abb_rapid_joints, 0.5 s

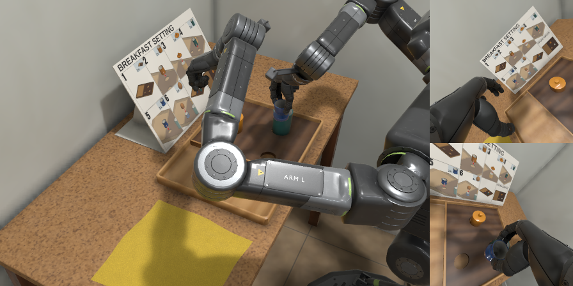R joints 121 15 -99 112 80 -101 123, 440 -28 980, 0 0 -100, 86 -51 0, 36, tips 15 20 124, 23 71 125, 6 71 125, -10 43 56, -22 42 51. L joints 106 39 -67 101 70 -98 56, 538 160 1084, 0 0 -100, -100 0 0, 70, tips 15 -4 124, 24 -89 125, 7 -89 125, -10 -40 66, -21 -39 60. Torso joints 218. Base. Camera -68 878 1732, 48 -58 -66, -77 -63 0
T_ROB_R: MoveAbsJ [120.8,14.9,-98.6,111.5,80.5,-100.9,123.4], vmax, fine, tool0;
T_ROB_R: g_MoveTo 36.5;
T_ROB_R: Set_thumb [15.0,19.6,124.4];
T_ROB_R: Set_index [23.4,71.1,125.4];
T_ROB_R: Set_middle [5.7,71.2,125.2];
T_ROB_R: Set_ring [-9.9,43.2,55.8];
T_ROB_R: Set_little [-21.8,41.6,51.0];
T_ROB_L: MoveAbsJ [105.7,38.7,-67.4,100.5,69.6,-97.7,55.9], vmax, fine, tool0;
T_ROB_L: g_MoveTo 70.2;
T_ROB_L: Set_thumb [15.1,-3.9,124.4];
T_ROB_L: Set_index [23.7,-89.1,125.5];
T_ROB_L: Set_middle [6.5,-89.2,125.5];
T_ROB_L: Set_ring [-9.8,-40.3,65.9];
T_ROB_L: Set_little [-21.0,-38.9,59.6];
Set_torso [217.7];
Set_base [0.0,0.0,0.0];

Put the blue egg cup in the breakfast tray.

T_ROB_R: MoveAbsJ [114.7,4.7,-103.1,106.2,76.0,-97.9,129.9], vmax, fine, tool0;
T_ROB_R: g_MoveTo 21.6;
T_ROB_R: Set_thumb [16.1,36.2,121.2];
T_ROB_R: Set_index [22.5,62.7,123.6];
T_ROB_R: Set_middle [5.5,62.0,122.4];
T_ROB_R: Set_ring [-10.0,43.4,55.5];
T_ROB_R: Set_little [-21.5,41.7,51.2];
T_ROB_L: MoveAbsJ [105.7,38.6,-67.5,100.4,69.5,-97.6,55.9], vmax, fine, tool0;
T_ROB_L: Set_index [23.5,-88.9,125.4];
T_ROB_L: Set_middle [6.5,-89.3,125.5];
T_ROB_L: Set_ring [-9.9,-40.3,65.5];
T_ROB_L: Set_little [-20.8,-39.6,58.7];
Set_torso [218.6];
